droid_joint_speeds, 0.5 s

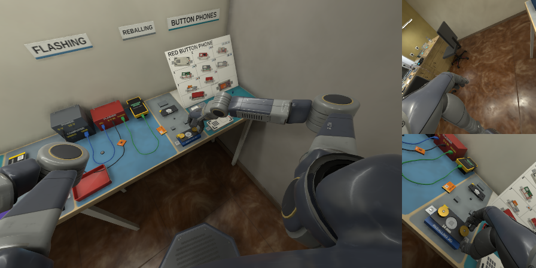R joints 48 81 -103 92 62 -44 31, 552 -156 45, 0 0 -100, 91 42 0, 31, tips 16 26 124, 25 72 126, 6 70 126, -10 40 66, -22 39 60. L joints 9 74 48 129 -106 -96 3, 114 466 251, 2 1 -100, 77 -64 1, 96, tips 15 12 123, 21 -106 124, 4 -106 125, -13 -107 122, -28 -104 102. Torso joints 557. Base. Head -19 52. Camera 105 -23 591, 59 -20 -78, -32 -95 0

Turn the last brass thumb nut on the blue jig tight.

[-0.17, 0.13, 0.05, -0.04, 0.20, -0.20, 0.03, 0.71, -0.002, 0.000, 0.000, 0.000, 0.000, 0.000, 0.000, 0.000, 0.000, 0.000, 0.000, 0.000, 0.000, 0.000, 0.000, 0.00, 0.00, 0.00, 0.00, 0.00, 0.00, 0.00, 0.00, 0.000, 0.000, 0.000, 0.000, 0.000, 0.000, 0.000, 0.000, 0.000, 0.000, 0.000, 0.000, 0.000, 0.000, 0.000, -0.001, 0.000, 0.000, -0.002, 0.00, 0.00]
